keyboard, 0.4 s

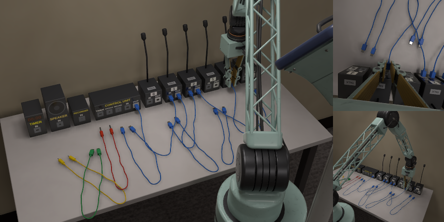R 304 1252 1662, -1 100 -1, -93 -2 -37, 14. Base. Camera 1317, 0 65 76, 100 0 0

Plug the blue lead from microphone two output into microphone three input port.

> d2 f10 w1 x14
